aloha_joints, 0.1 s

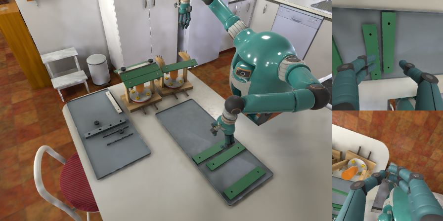R joints 150 101 -107 103 -61 111 1, 344 -397 316, 0 0 -100, -85 -53 0, 3, tips 0 -11 145, 12 10 147, -12 10 146. L joints 102 82 -90 85 -68 81 -60, 507 374 112, 1 -11 -99, 13 -98 11, 51, tips 0 34 146, 12 -33 146, -12 -33 146. Torso joints 471. Base. Camera 953 853 874, -26 -68 -69, -93 36 0
[1.772, 1.424, -1.567, 1.484, -1.194, 1.421, -1.044, 0.40, 0.000, 0.034, 0.146, 0.012, -0.033, 0.146, -0.012, -0.033, 0.146, 2.611, 1.763, -1.875, 1.805, -1.062, 1.935, 0.010, 0.03, 0.000, -0.011, 0.145, 0.012, 0.010, 0.147, -0.012, 0.010, 0.146, 0.471, 0.000, 0.000, 0.000]

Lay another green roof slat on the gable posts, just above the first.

[1.714, 1.460, -1.572, 1.386, -1.233, 1.423, -1.167, 0.40, 0.000, 0.034, 0.146, 0.012, -0.033, 0.146, -0.012, -0.033, 0.146, 2.611, 1.763, -1.875, 1.805, -1.062, 1.935, 0.010, 0.03, 0.000, -0.011, 0.145, 0.012, 0.010, 0.147, -0.012, 0.010, 0.146, 0.471, 0.000, 0.000, 0.000]
